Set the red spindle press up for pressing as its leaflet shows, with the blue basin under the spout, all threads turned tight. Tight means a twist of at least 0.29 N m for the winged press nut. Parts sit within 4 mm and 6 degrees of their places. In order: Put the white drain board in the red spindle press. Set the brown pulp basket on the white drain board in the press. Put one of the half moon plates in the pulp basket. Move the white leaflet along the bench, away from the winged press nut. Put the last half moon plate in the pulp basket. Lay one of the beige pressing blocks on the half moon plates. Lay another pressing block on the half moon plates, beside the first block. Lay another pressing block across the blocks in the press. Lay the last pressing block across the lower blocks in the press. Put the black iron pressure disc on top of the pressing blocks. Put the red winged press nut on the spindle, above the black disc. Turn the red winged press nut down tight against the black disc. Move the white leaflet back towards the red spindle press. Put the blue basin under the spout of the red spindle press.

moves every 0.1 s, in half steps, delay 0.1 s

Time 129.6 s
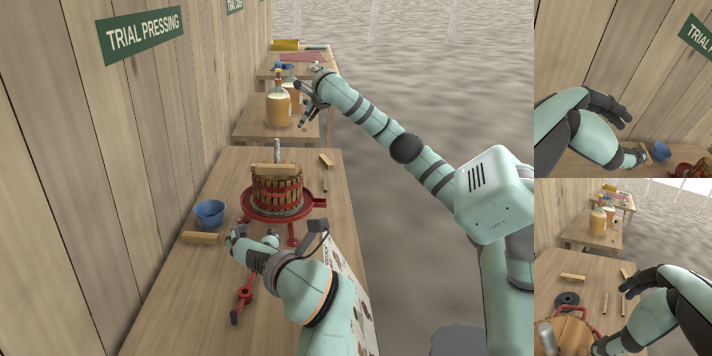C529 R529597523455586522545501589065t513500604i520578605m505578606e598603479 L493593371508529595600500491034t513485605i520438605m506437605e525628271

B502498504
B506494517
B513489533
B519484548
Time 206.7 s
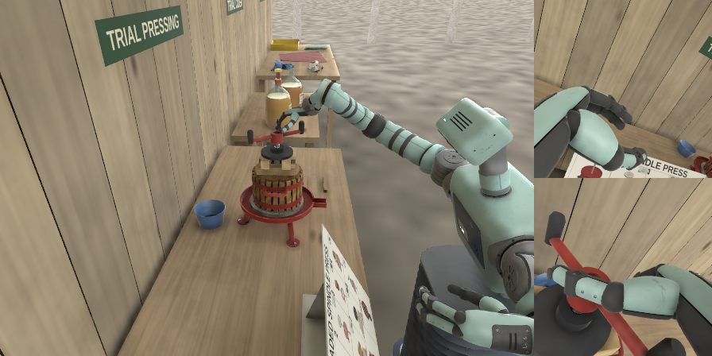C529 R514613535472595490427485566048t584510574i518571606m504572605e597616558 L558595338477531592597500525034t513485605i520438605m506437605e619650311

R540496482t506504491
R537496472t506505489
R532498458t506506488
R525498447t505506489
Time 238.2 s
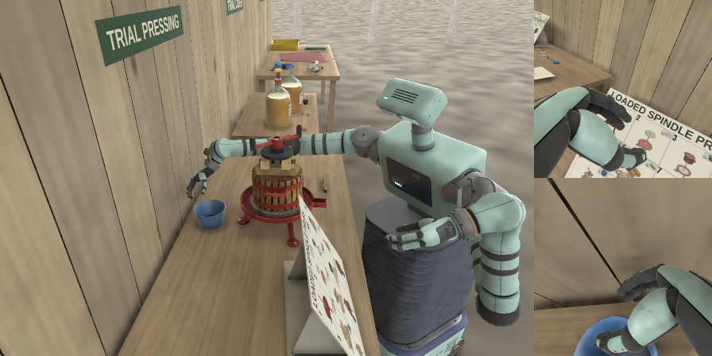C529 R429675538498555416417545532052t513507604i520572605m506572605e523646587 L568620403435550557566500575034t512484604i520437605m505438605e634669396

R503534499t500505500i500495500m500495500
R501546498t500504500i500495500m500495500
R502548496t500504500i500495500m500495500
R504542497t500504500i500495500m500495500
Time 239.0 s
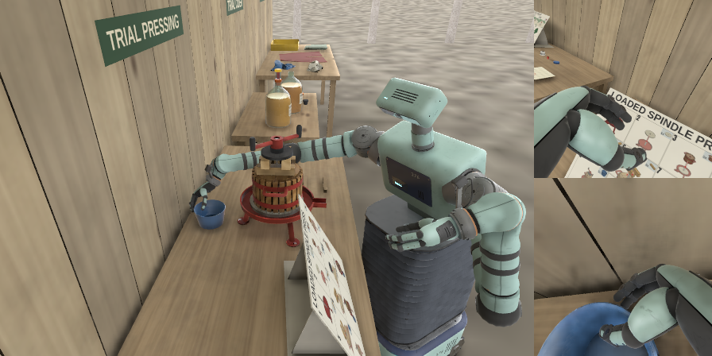C529 R429692537498555416417545532030t513517604i520560605m506559605e523654582 L568620403435550557566500575034t512484604i520437605m505438605e634669396

Rt500504500i500496500m500495500
Rt499504500i500496500m500495500
Rt499504500i500496500m500495500
R504496500t500505500i500496500m500495500
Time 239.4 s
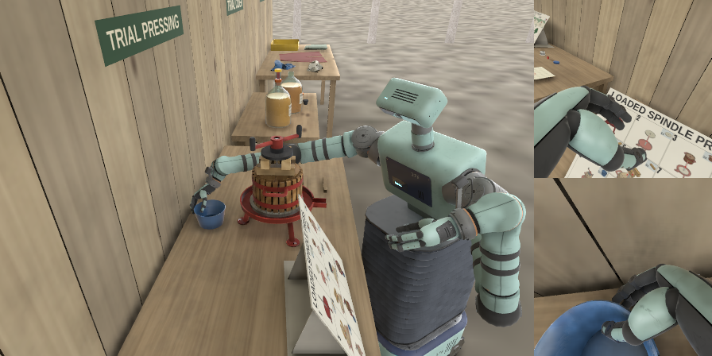C529 R429693537498555416417545532020t513522605i520555605m506553605e523655581 L568620403435550557566500575034t512484604i520437605m505438605e634669396

Rt500505500i500496500m500495500
Rt500505500i500496500m500495500
Rt500505500i500495500m500495500
Rt500499500i500495500m500495500
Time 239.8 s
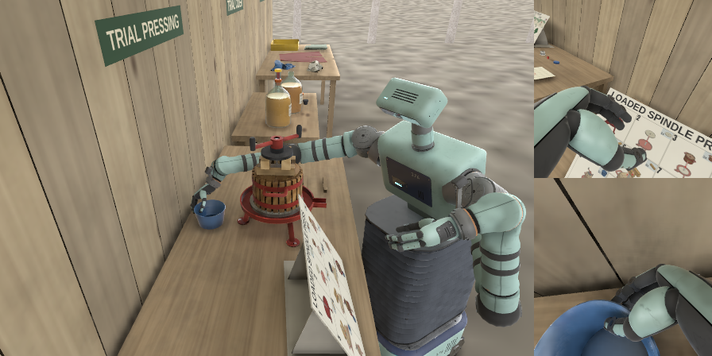C529 R429694537498555416417545532010t513527605i520551605m506548605e523655581 L568620403435550557566500575034t512484604i520437605m505438605e634669396

Ri500495500m500495500
Ri500495500m500500499
Ri500495500
Rt500507498i499498499m499497498
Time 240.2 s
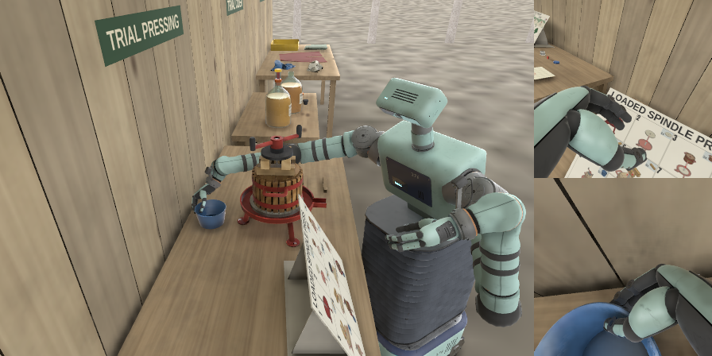C529 R429694537498555416417545532007t513525605i520545606m506545605e523655581 L568620403435550557566500575034t512484604i520437605m505438605e634669397

Rt501514497i499497498m499493498
Rt502519494i498495497m499490497
Rt501511497i500498499m500493498
Rt501511496i500498499m499491496
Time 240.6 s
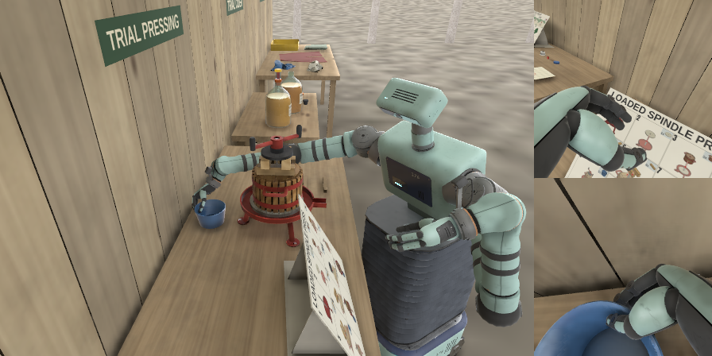C529 R429693537498555416417545532000t513531604i519541604m505544606e523655581 L568620403435550557566500575034t512484604i520437605m505438605e634669396

Rt501513495i499497498m499490494
Rt502516494i499495498m498489494
Rt502518492i499495498m499488493
Rt503521490i499494497m499487492
Rt504523489i498493496m502486491
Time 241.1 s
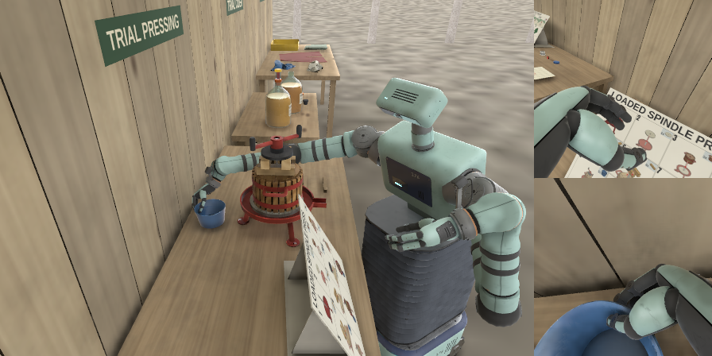C529 R429693537498555416417545532000t512531604i519541603m502543605e523655581 L568620403435550557566500575034t512484604i520437605m505438605e634669397

Rm501486492
R504490500t503519492i498494497m500488493
R504480500t502515495i499496499m500490495
R506462501t503516494m499489494
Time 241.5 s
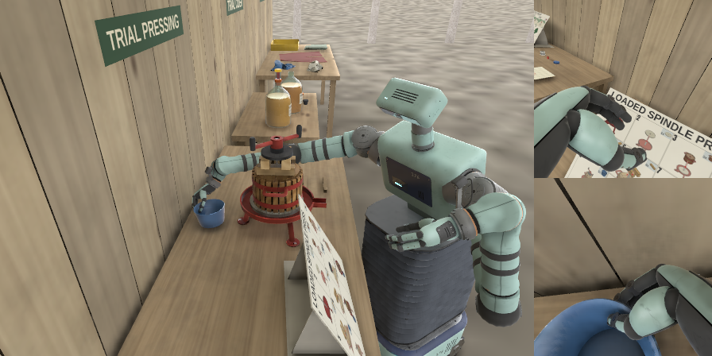C529 R429693537498555416417545532000t512531603i519541603m505543605e523655582 L568620403435550557566500575034t512484604i520437605m505438605e634669396

R510442503t503519492i499494498m499487493
R518424510t504522490i498493496m500486491
R525412514m499485491e505462541
R530406516t504522489
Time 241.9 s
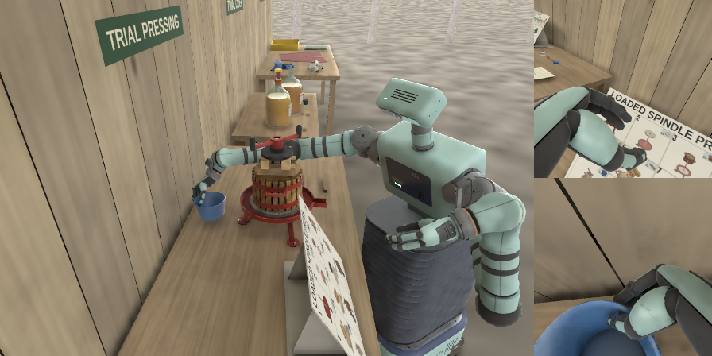C529 R430682538497555416417545532000t512531604i519540604m505543605e524651587 L567620403435550557566500575034t512484604i520437605m505438605e634669396

R536404518
R539404519
R539402521
R537406520
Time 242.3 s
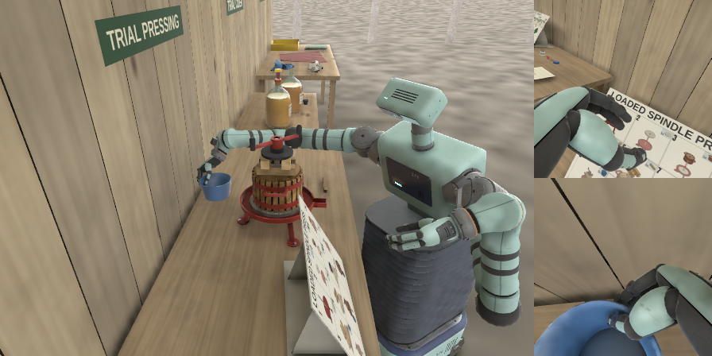C529 R437663541497555417417545532000t512531603i519540603m506543605e527641599 L568620403435550557566500575034t512484604i520437605m505438605e634669397

R533416518
R525436512
R517456507
R509476505
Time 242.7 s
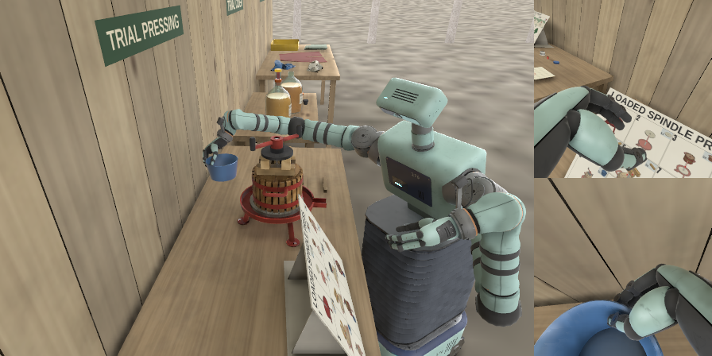C529 R444646545497555417417545532000t512531603i519540603m506543605e530633605 L568620403435550557566500575034t512484604i520437605m505438605e634669397

hold
Rt505522490m497485490
hold
B500501499
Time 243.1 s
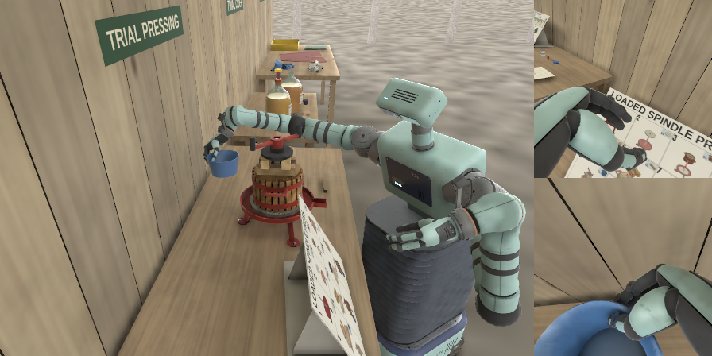C529 R444643545498555416417545532000t512531603i519540603m506543605e530632606 L567620403435550557566500575034t512484604i520437605m505438605e634669397

B499505490
B497513474
B494522457
B493528445
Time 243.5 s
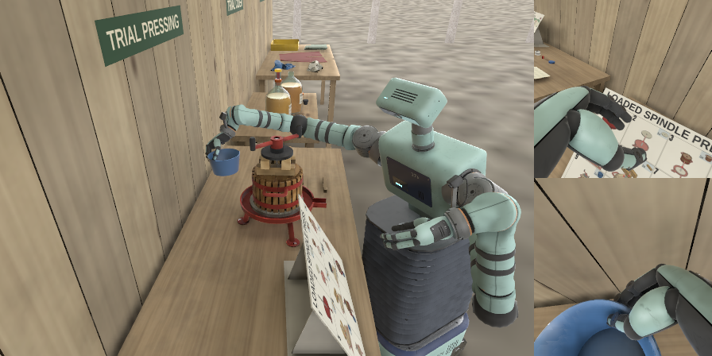C529 R446644551495555416418545535000t513531603i519540603m506543605e535632608 L564620404437550559568500573034t512484604i520437605m505438605e631669395

B493532439
B493532439
B493528445
B495522457
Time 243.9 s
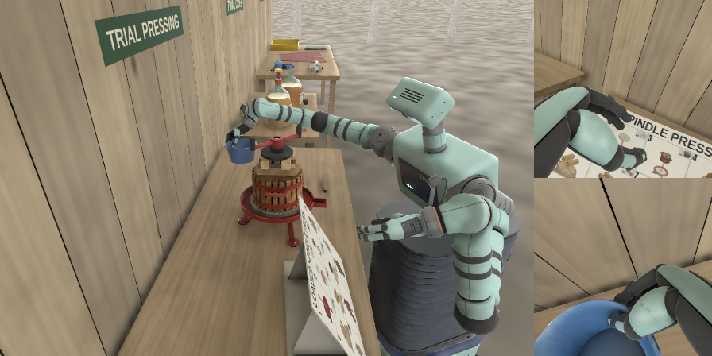C529 R463643576480555419425545549000t513531603i519540603m506543605e559632617 L553620411448550570580500560034t512484604i520437605m505438605e617669390

B497514473
B498506487
Ri499494497m498484489 B496506486
B492512472
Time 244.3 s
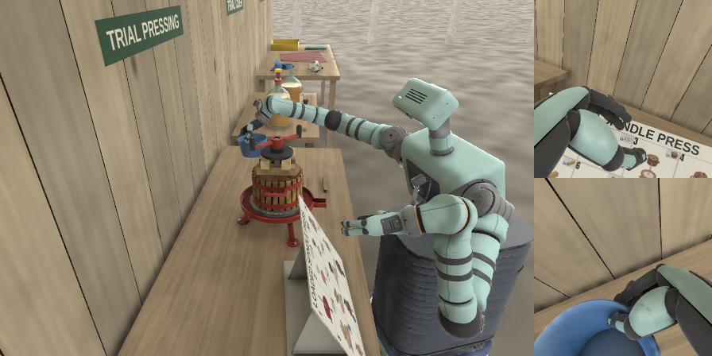C529 R473643588472555421430545556000t513531603i519540603m506543605e572632620 L547620415455550574585500552034t512484604i520437605m505438605e608669389

B487520455
B484526443
B483529438
B483528439
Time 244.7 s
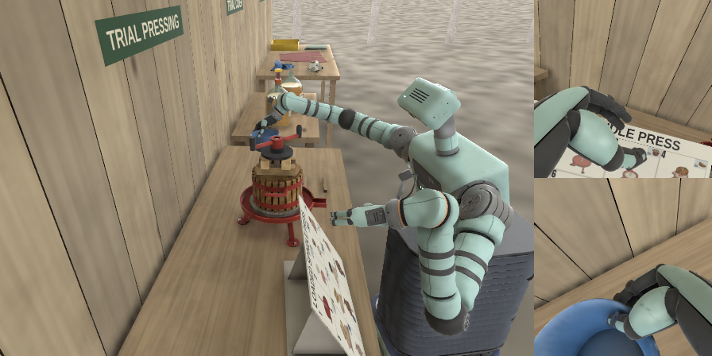C529 R490643606463555425438545564000t513531603i520541603m505542605e594632624 L542620424465550579591500541034t512484604i520437605m505438605e600669390

B485524447
B489518460
B494511476
hold
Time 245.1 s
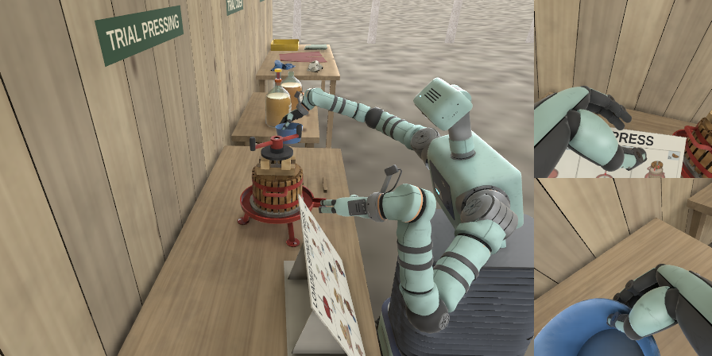C529 R516643622451555432449545573000t513531603i520540603m505542604e620632624 L538620435478550584597500526034t512484604i520437605m505438605e590669393

hold
hold
hold
hold
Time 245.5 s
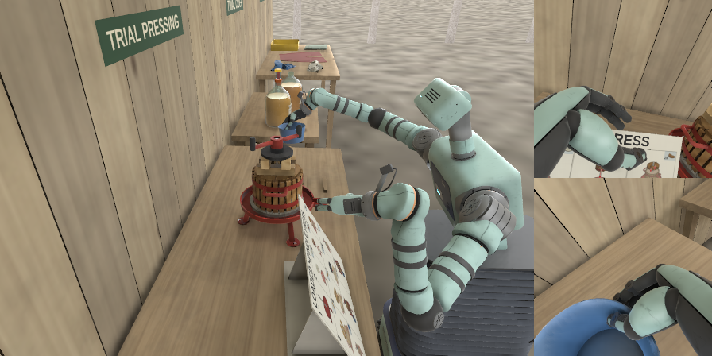C529 R518644624450555433450545574000t513531603i520540603m505542604e623632624 L537620437479550584597499524034t512484604i520437605m505438605e589669393

hold
hold
hold
hold
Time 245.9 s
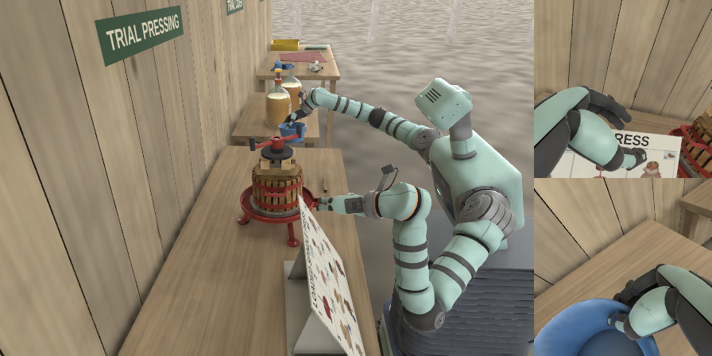C529 R518643624450555433450545574000t513531603i520540603m505542604e623632624 L537620436479550584597500524034t512484604i520437605m505438605e589669393

hold
R508504485500498500500
R515514468500496500500
R525528449502494502500
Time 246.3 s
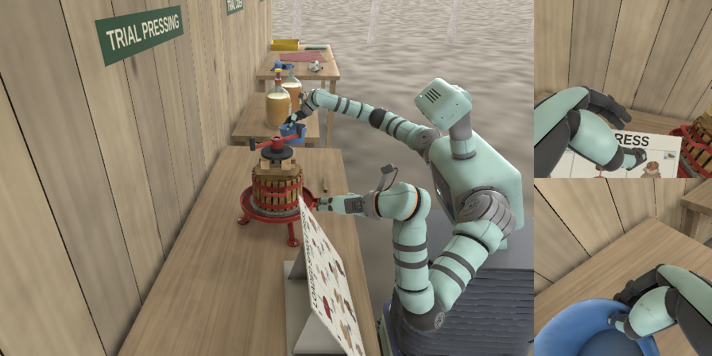C529 R519645622451555432449545573000t513531603i520540603m505542604e624632624 L537620436479550584597500524034t512484604i520437605m505438605e589669393

R533538430502490502500
R538546418502488502500
R539550413502488502500
R539550411502486502500
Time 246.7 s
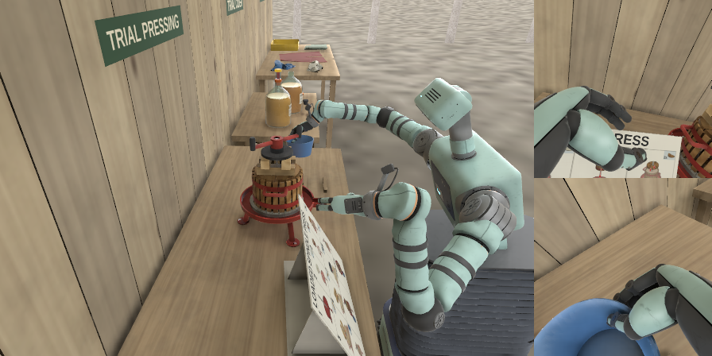C529 R525655606454556430444542571000t513531603i520541603m505542604e632632627 L537620436479550584597500524034t512484604i520437605m505438605e589669393

R539550411502486502500
R539550413502486500500
R539550413502488500500
R539550411502488502500
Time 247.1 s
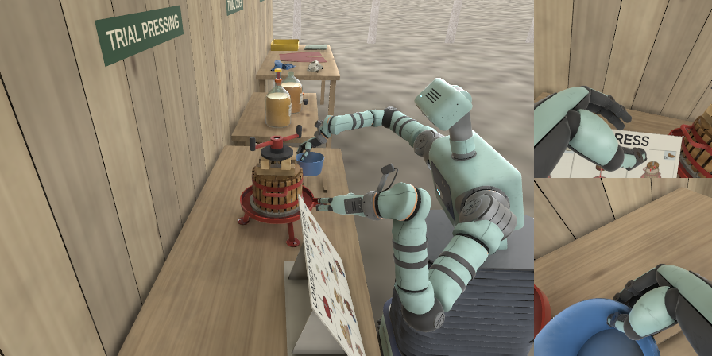C529 R534666587461557428436540566000t513531603i520541603m505542604e637633628 L537620436479550584597500524034t512484604i520437605m505438605e589669393

R539550411502486502500
R539550413502486502500
R539550413502488502500
R537548414500488502500
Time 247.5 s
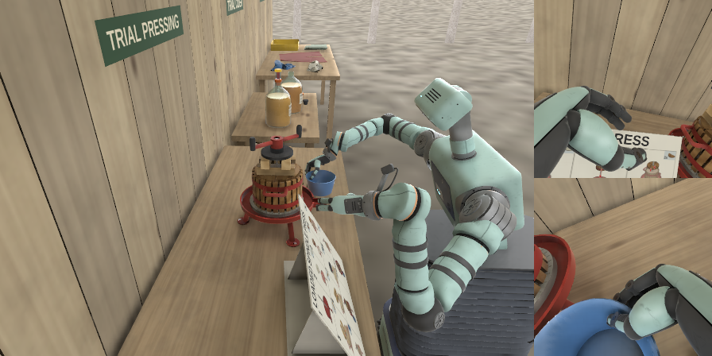C529 R542678567466558426430537561000t513531603i520541603m505542604e635640628 L537620436479550584597500524034t512484604i520437605m505438605e589669393

R533544416500488502500
R522536421502490500500
R510526427502494500500t505522490m498483488
R495512432
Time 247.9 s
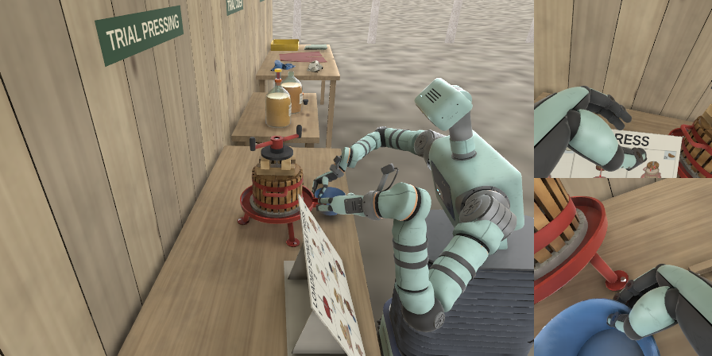C529 R548688549471559424425535556000t513531603i520541603m505542604e630654624 L537620436479550584597500524034t512484604i520437605m505438605e589669393

R486504439
R482500444
R482498448
R488496461
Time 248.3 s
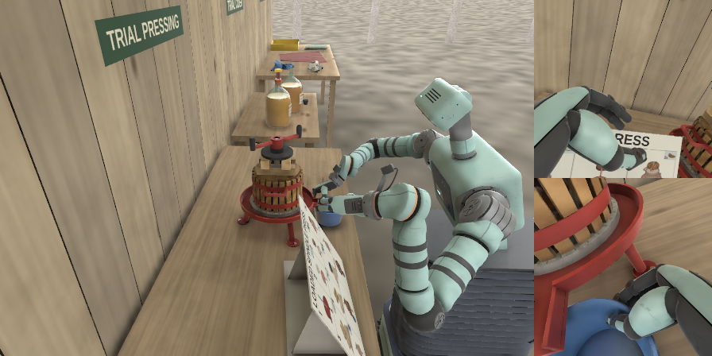C529 R544690536472559424425535556000t513531603i520541603m506542604e620665616 L537620436479550584597500524034t512484604i520437605m505438605e589669393

R493496475
hold
R500496498
hold
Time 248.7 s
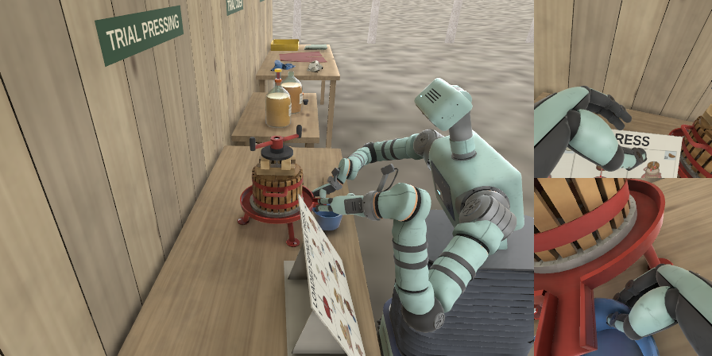C529 R542690531472559424425535556000t513531603i520541603m506542604e615668611 L537620436479550584597500524034t512484604i520437605m505438605e589669393

hold
hold
hold
R502498502
R502498504
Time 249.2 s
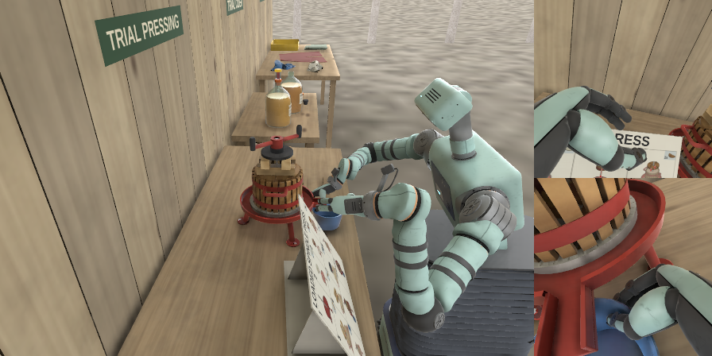C529 R542690531472559424425535556000t513531603i520541603m506542604e615668611 L537620436479550584597500524034t512484604i520437605m505438605e589669393

hold
hold
hold
R502500500500498500500
R502502498502498500500
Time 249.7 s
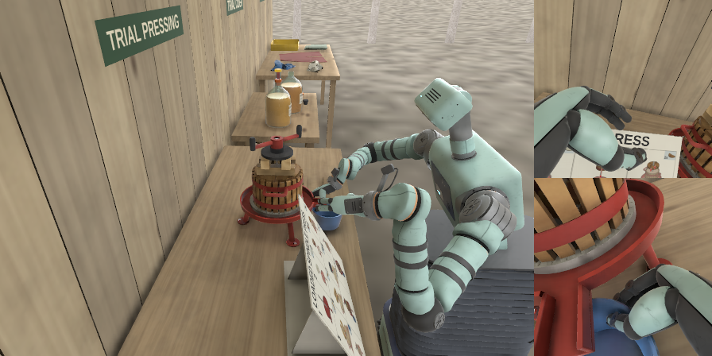C529 R542690532472559424425535556000t513531603i520541603m506542604e615668611 L537620436479550584597500524034t512484604i520437605m505438605e589669393

R504504498
R504506500502500502500
R502506500
R502504500
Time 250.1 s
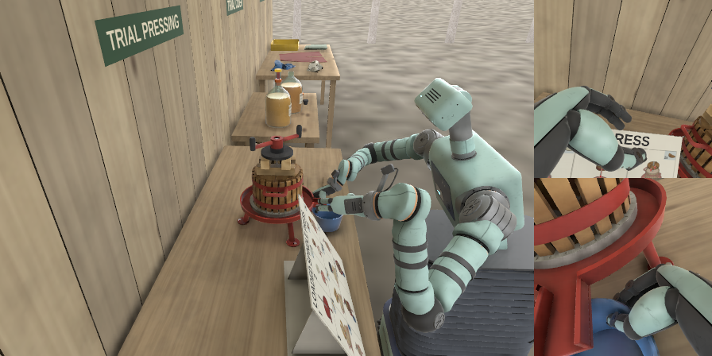C529 R542692531472560425424534555000t513531603i520541603m506542604e616669611 L537620436479550584597500524034t512484604i520437605m505438605e589669393

hold
hold
hold
Rt502511496i499497499m499491495 Lt500503500i500497500m500497500
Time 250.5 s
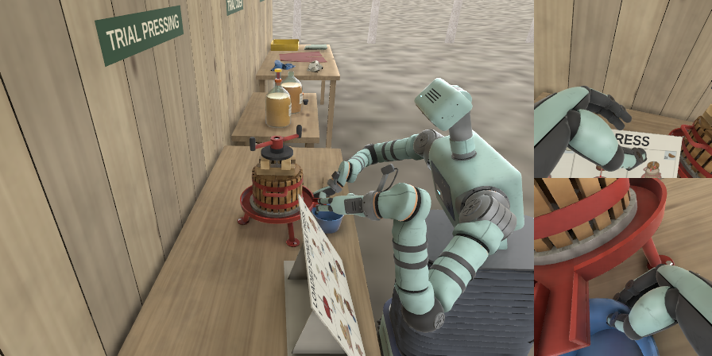C529 R542693531472560425424533556000t513531603i520541603m506542604e616670611 L537620436479550584597500524034t512484604i520437605m505438605e589669393

Rt500501500i500499500m500499500
Rt500499500i500501500m500501500
Rt500499500i500502500m499502500
Rt500499499i500503499m500502499
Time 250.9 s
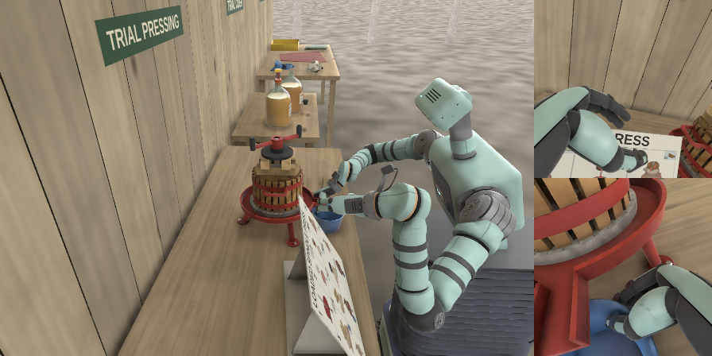C529 R542693531472560425424533556001t513529604i520541604m506543605e616669611 L537620436479550584597500524040t512487604i520435605m505435605e589669393

Rt500498500i500503500m500503500
Rt500492500i501511501m499512500
Rt500486501i501517502m499517501
Rt500485501i501519502m499518501
